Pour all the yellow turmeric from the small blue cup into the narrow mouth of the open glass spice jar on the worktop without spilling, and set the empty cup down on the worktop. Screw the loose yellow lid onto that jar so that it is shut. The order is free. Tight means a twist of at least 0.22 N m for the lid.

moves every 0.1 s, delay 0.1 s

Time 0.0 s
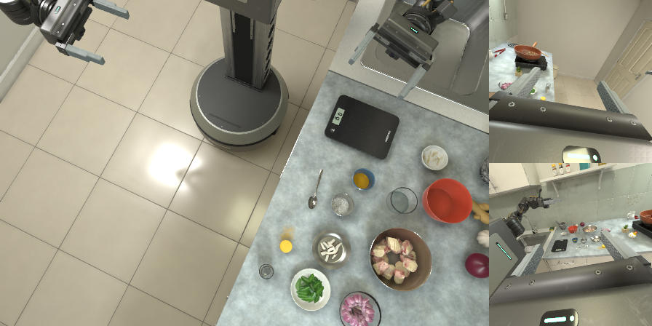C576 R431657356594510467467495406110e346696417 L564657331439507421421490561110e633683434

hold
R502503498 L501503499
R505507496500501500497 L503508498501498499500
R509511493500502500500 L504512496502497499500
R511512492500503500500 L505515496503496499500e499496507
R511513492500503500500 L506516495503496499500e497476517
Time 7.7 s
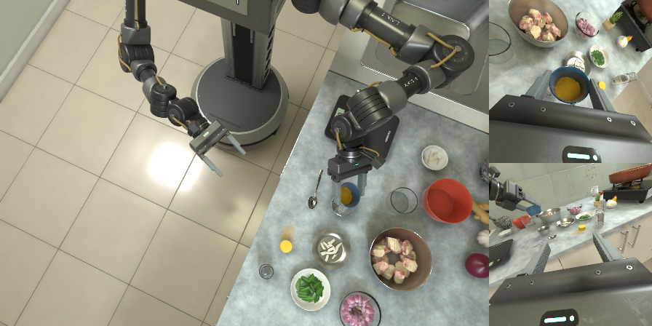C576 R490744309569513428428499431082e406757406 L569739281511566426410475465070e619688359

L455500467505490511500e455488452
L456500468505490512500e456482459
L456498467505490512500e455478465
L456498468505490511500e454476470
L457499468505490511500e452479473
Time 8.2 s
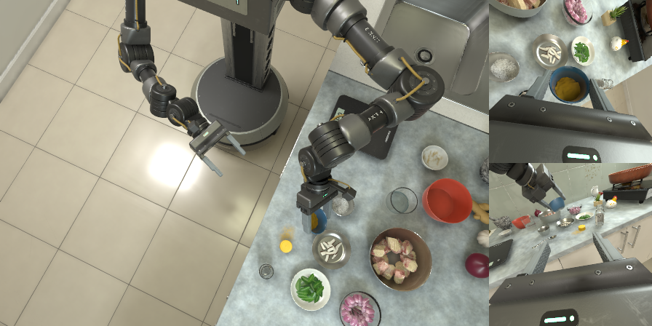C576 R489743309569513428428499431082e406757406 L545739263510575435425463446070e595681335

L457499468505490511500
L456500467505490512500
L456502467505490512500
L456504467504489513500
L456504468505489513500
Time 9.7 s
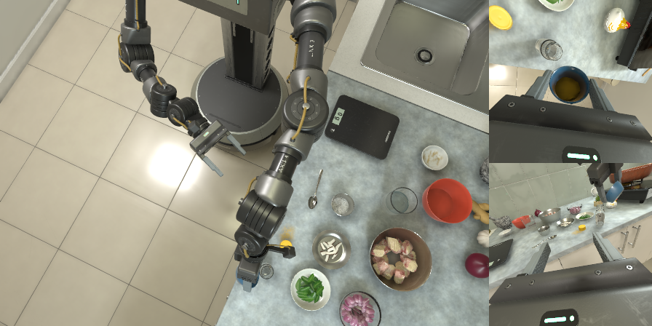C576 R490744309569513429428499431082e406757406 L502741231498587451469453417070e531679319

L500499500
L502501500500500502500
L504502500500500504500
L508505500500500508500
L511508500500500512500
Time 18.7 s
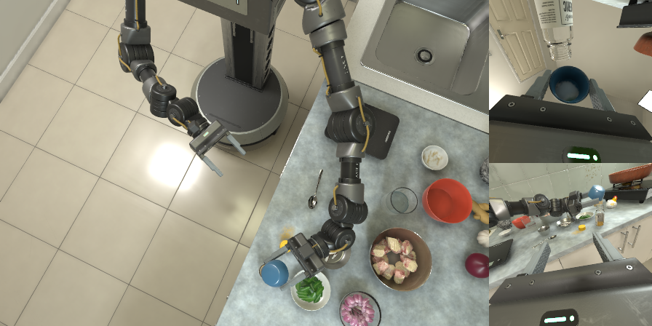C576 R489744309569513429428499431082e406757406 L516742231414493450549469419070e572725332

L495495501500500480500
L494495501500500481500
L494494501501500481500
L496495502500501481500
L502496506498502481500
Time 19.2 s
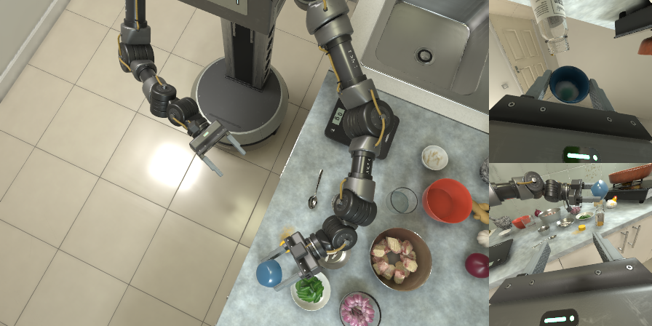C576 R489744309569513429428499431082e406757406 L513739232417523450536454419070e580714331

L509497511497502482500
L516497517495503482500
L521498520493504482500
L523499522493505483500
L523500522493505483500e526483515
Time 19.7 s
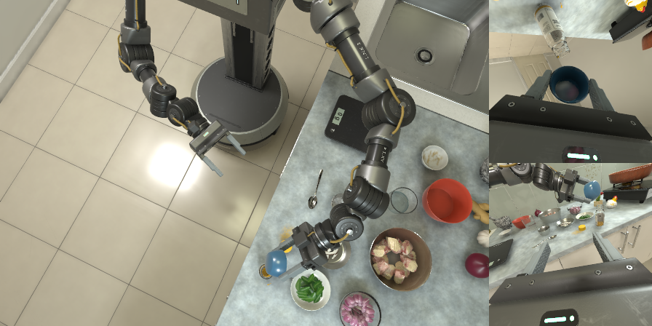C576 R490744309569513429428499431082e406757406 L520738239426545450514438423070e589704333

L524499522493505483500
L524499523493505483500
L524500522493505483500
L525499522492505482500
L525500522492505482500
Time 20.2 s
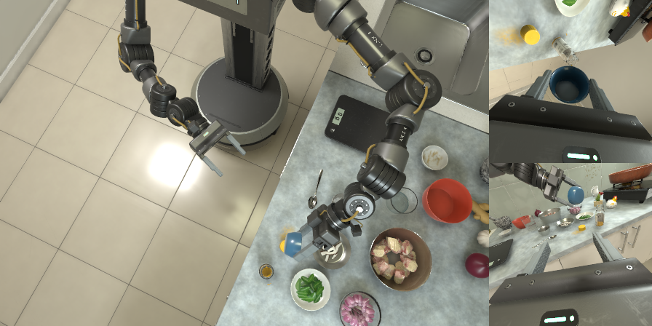C576 R489744309569513429428499431082e406757406 L533738250438560449486428432070e602696341

L525501523493505483500
L526502523493505483500
L527502523492504483500
L527503523492504483500
L527504524493505483500
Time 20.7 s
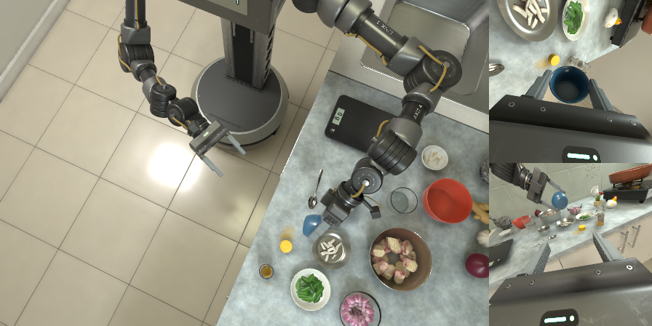C576 R489744309569513429428499431082e406757406 L547739262455569444458428445070e613691351

L527504524493505483500
L527504524493505483500
L528504524493505482500
L528504524493505482500
L527503524492504483500
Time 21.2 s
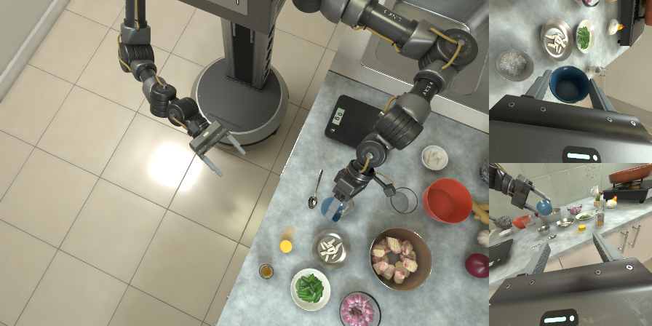C576 R489744309569513429428499431082e406757406 L562741275472573437431439460070e622688363

L527503523492504483500
L527503523493505483500
L527503523493505483500
L527503523493505483500e511491530
L526504523492504483500e510493531
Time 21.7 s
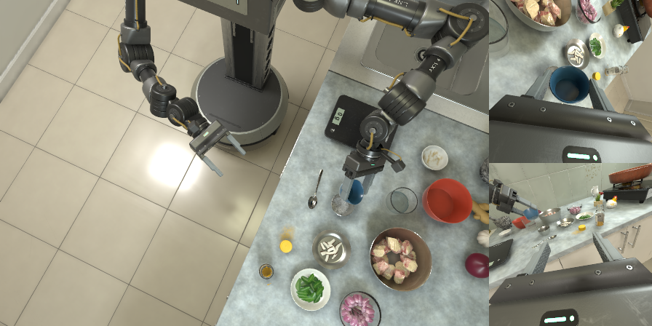C576 R489744309569513429428499431082e406757406 L577743287489569429412459474070e629683377

L524510521492505483500
L521519519492505484500
L519530516492505483500
L516536513493504484500
L513538510494504486500
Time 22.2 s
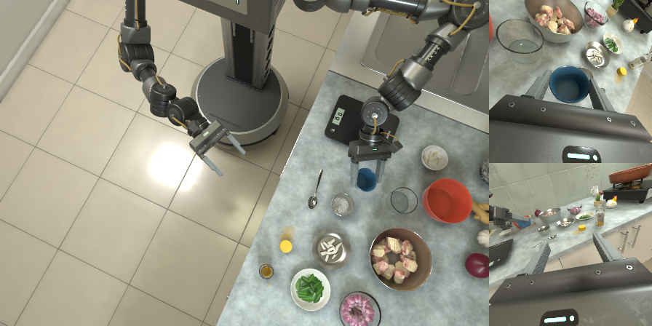C576 R489744309569513429428499431082e406757406 L588753297503560420402486486070e633680389

L510536508494503488500
L507528505496502492500
L504520503498501496500
L501512501499500498500
L499506500499500499517
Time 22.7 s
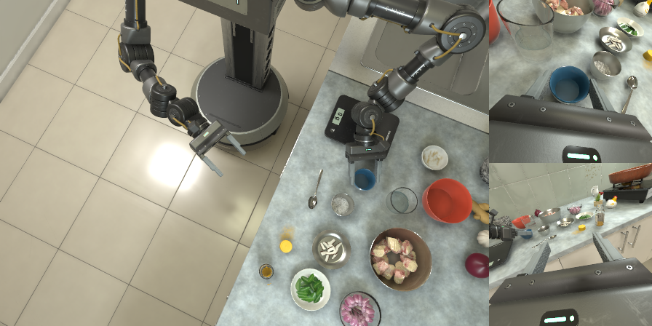C576 R490744309569513429428499431082e406757406 L593769300508554416400500491070e631685381

hold
hold
hold
hold
hold
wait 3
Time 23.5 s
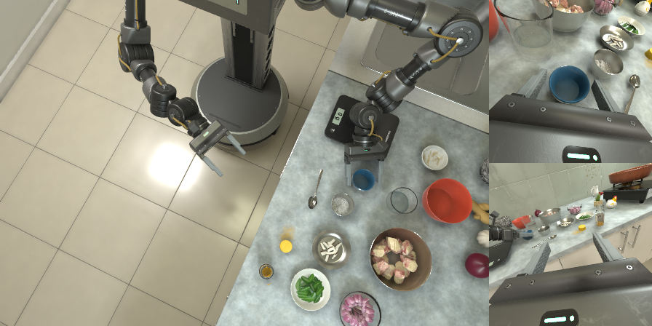C576 R489744309569513429428499431082e406757406 L593770300508553416400500491087e630687379

hold
R503504498500501500500 L499494502
R507510494500502500497 L499487505
R514518489500504500500 L498477508
R519525485500505500500 L496469509
R522531482501506499500e527500496 L490464505501502500500e507485527
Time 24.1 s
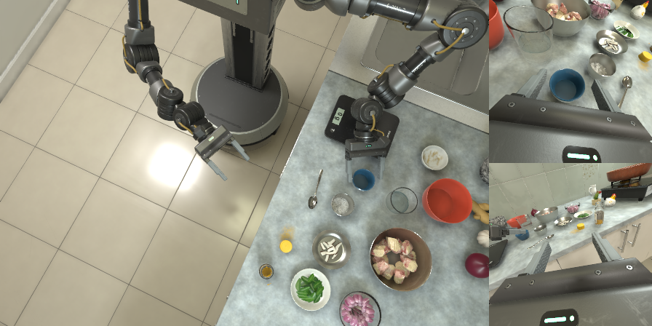C576 R494749305566513426426499433079e410757406 L592763302508553416400500491087e631684383

R521533480501507499497e522493490 L484463497502504500500
R519533480501507500500e520489486 L477466486504505499500
R516531481501506501500e521488486 L471472477505506499497
R511523485500505500500e518490490 L467481470506507499500
R506515491500503500500e513493494 L466488467506507499500
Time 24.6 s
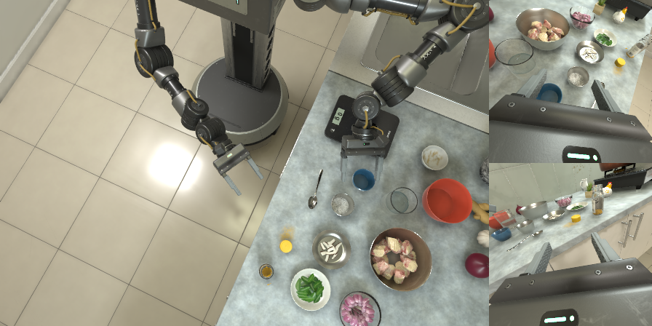C576 R503766295558514420419500441076e422754401 L580746296502557418400501499084e632679387

R502506496e506496497 L464494467506508498500
R501501499 L461497466506508498496
R500500500 L460499465506508499500
L460500465506508499500
L461501465506508498500
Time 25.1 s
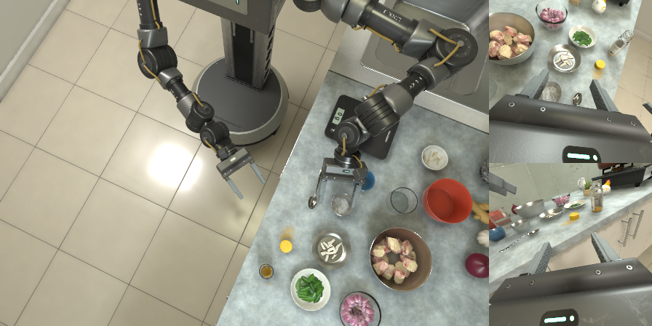C576 R505768293557514419418500443076e426752399 L560743278491566425401503514080e622688364

L461500465506508498496
L460499465506508499500
L460499465506508499500
L461500465505508499500
L461501465505508499497e458499467
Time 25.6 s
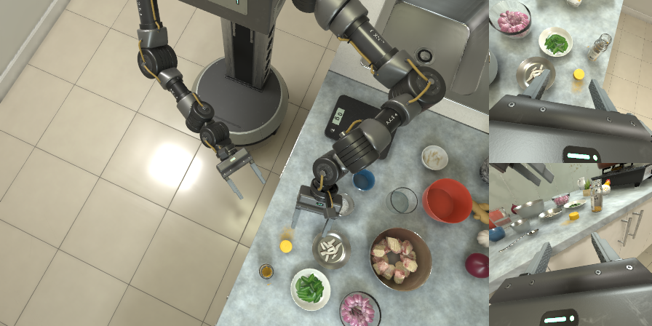C576 R505768293556514419418500443076e426752399 L539743259482574435404503529076e604695342

L462505467506508498500
L463507468506509498500
L466511471506509499500
L473512476505508499500
L482510483503505499500
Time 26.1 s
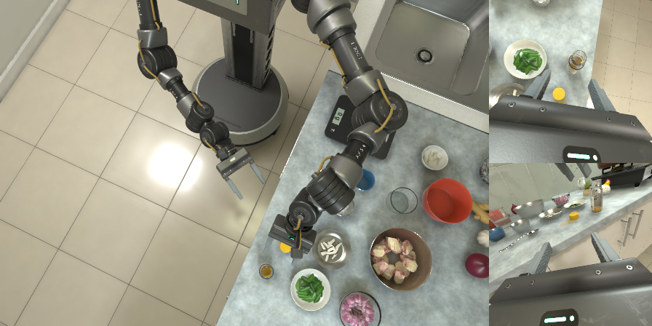C576 R504768293556514419418500443076e426752399 L520747243475581448410501544073e579694327

L489506489501503499500
L495502495
L499501499500501500500
hold
L501500500
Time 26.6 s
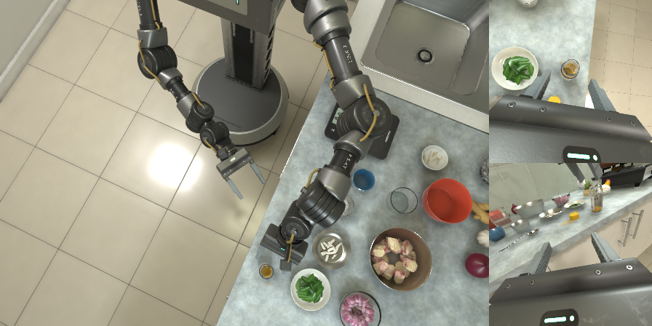C576 R505768293557514419418500443076e426752399 L516750239473583451413500548073e569694323

L500500499500500500496
L498505497
L496511493500500500492
L494520488500500500493
L491525485500499500494
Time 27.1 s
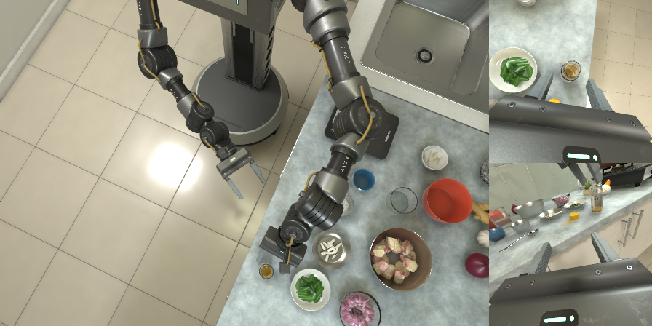C576 R505768293557514419418500443076e426752399 L515753237473583451413500548062e567695322

L492523487
L494516491
L498507496
hold
hold
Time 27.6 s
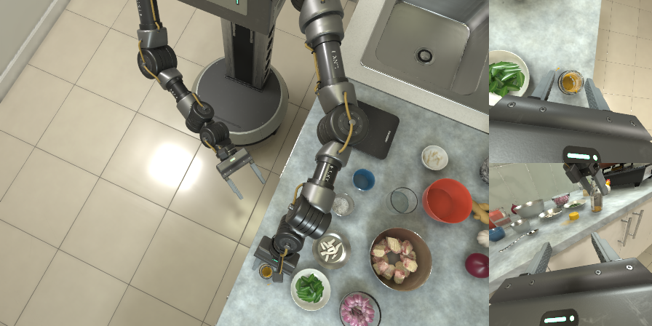C576 R505768293557514419418500443076e426752399 L512762232473583451412500548058e558698321

L500500500500500500492
hold
L499500500500500500492
L500499500500500500492
hold
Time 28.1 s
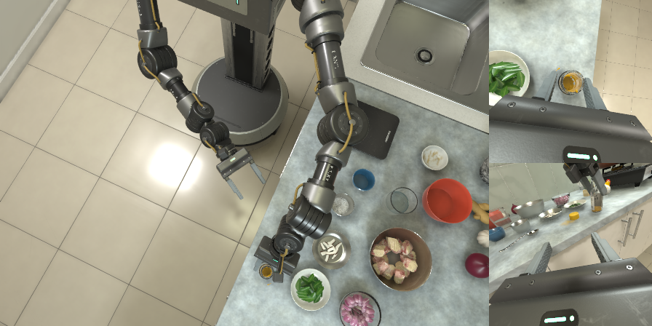C576 R505768293557514419418500443076e426752399 L512762231473583451412500548050e558698321

hold
L499500500500500500492
hold
L500499500500500500492
L500496500
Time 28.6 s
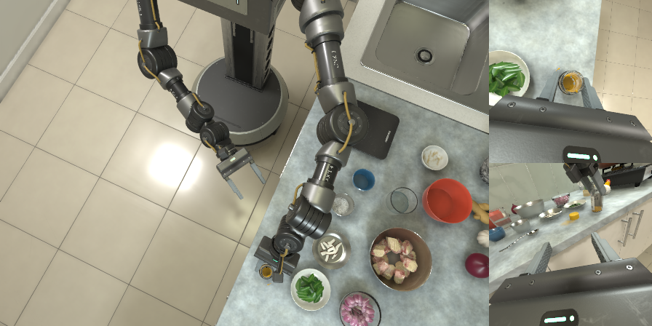C576 R505768293557514419418500443076e426752399 L512762231473583451412500548041e557698321

L500491500
L500484501
L500480501
L500482501
L499487500
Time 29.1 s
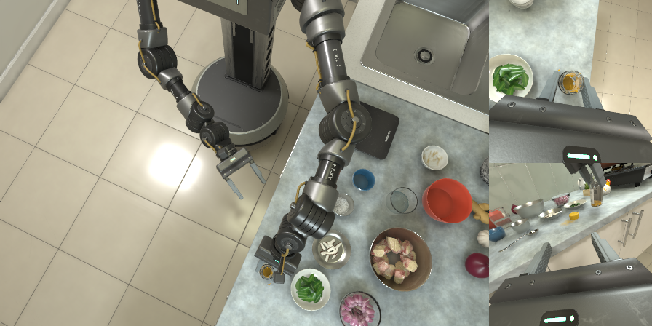C576 R505768293557514419418500443076e426752399 L512755232473583451412500548041e558695320

hold
hold
hold
hold
L500499501
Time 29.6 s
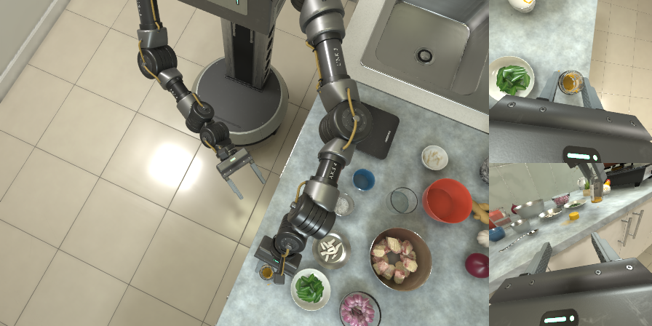C576 R505768293557514419418500443076e426752399 L512753231473583451412500548041e558694320

hold
L500499502
L500499509500501500500
L501500519500502500500
L501500534500504500500
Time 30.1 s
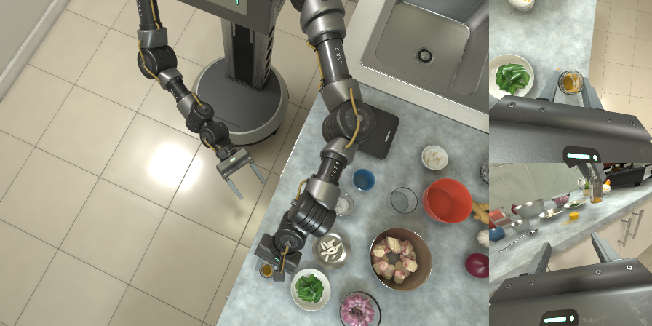C576 R504768293557514419418500443076e426752399 L512753234473583451413500548041e560694321

R500499501500500500497 L501500547500505500500
L501501554500506500500
L500501556500506501500
R500500500 L500501557501506501500
R500500500500500500497 L499502557501506500500
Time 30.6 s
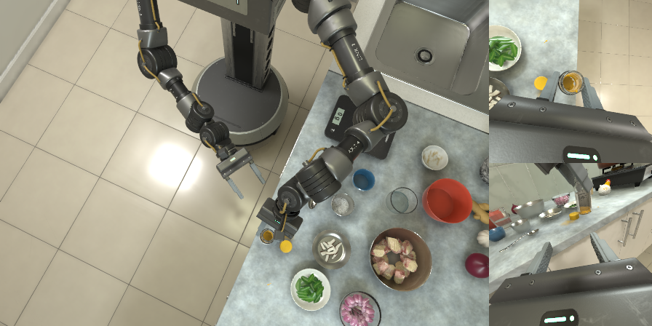C576 R504768293557514419418500443073e426752399 L513754259469582453417501556041e581698328

L496505553501506500500
L490509548501504500500
L483513543501502500500
L478515537
L478514531
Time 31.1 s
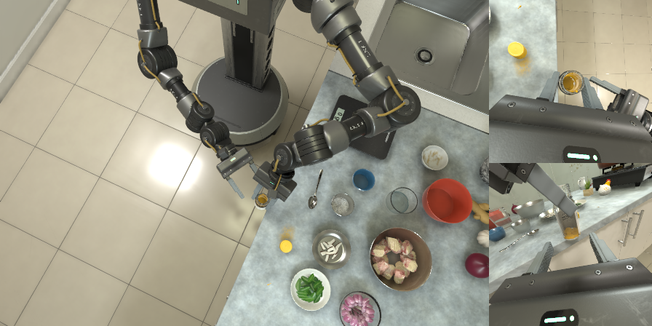C576 R505768293557514419418500443070e426752399 L508758285466583455421500561041e591701334

R500500500500500500496 L481510526
L488505518
L492502511
L497501505
L499500502
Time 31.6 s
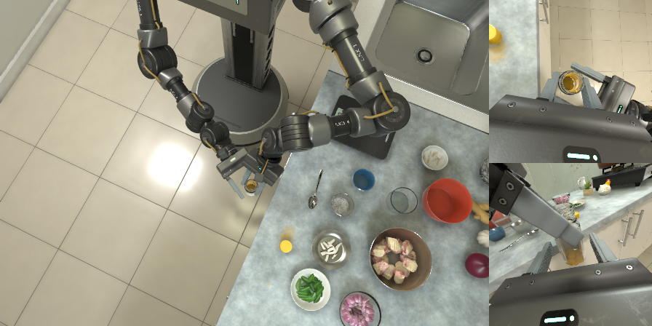C576 R505768293557514419418500443070e426752399 L501762295466583456421500561041e586704331

hold
hold
R499499500500500500492
hold
R500499500500500500492
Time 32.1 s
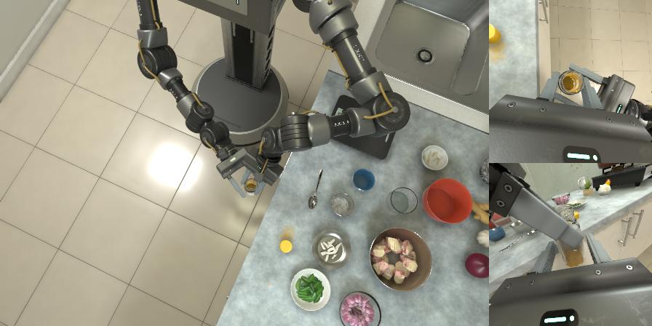C576 R505768293557514419418500443058e426752399 L501762295466583456421500561041e586704331

hold
R500500501500500500492
hold
R500500501500500500492
hold
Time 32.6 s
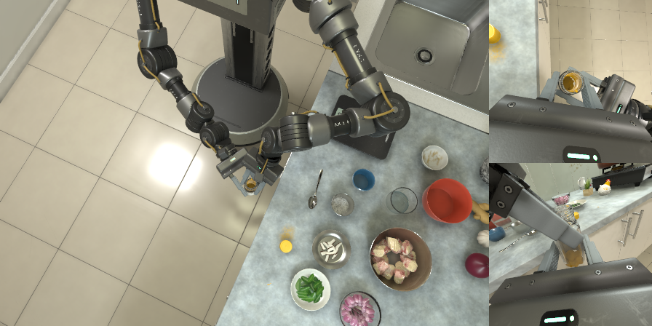C576 R505768293557514419418500443043e426752399 L501762295466583456421500562041e586704331

R500500500500500500492
hold
hold
L499499500500500500519
hold
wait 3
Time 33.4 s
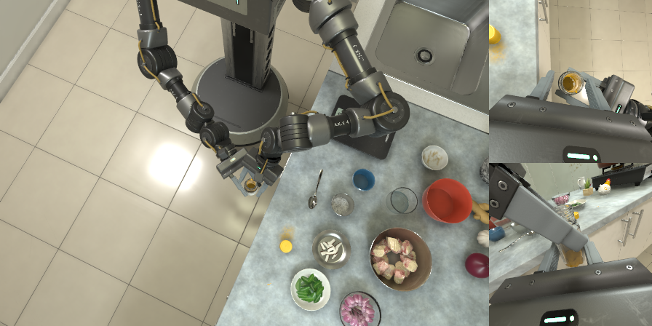C576 R505768293557514419418500443042e426752399 L501761295466583456421500561060e585704331

hold
hold
hold
L501501501
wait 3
L501494502
L503486505500500500507
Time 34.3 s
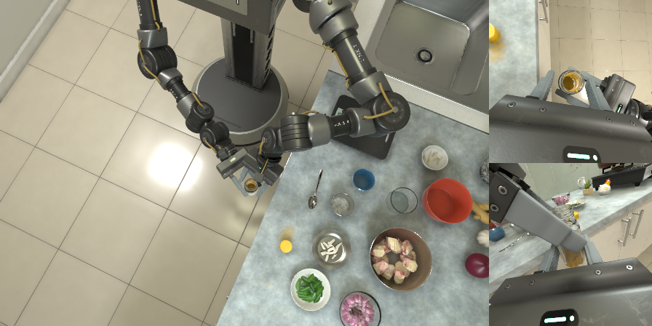C576 R505768293557514419418500443042e426752399 L501762295466583456421500561060e586704331

R500499501 L507476508e506479500
L511468508500500499511e509469500
L515467502501501499500e510464504
Re500501500 L519472491503501498500e512471505
L522483475504500497500e510483504
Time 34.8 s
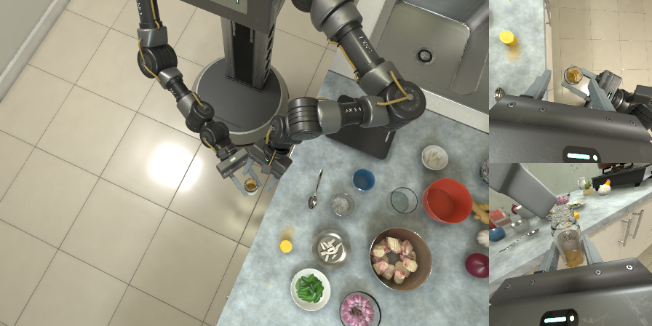C576 R505768293557514419418500443042e426751399 L507748297466584457422501562071e590692332

L525493462505500496500
L525498455505500496500
L526500453505500496496
L527502452505501496500
L526505454504501496495
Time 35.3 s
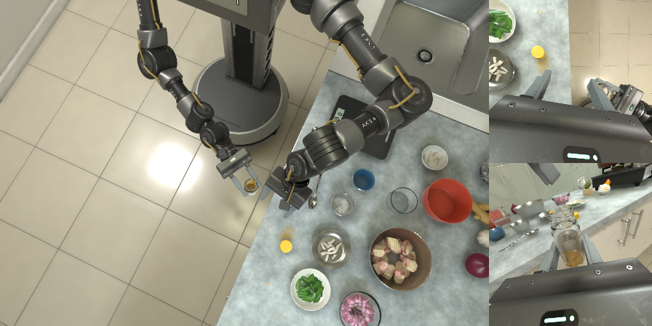C576 R505768293557514419418500443042e426752399 L520745276472589465422500562067e591687332

L523514458504500496500
L519523465504500496500
L515530473503500496500
L512533480502500497500
L507527488501500498500
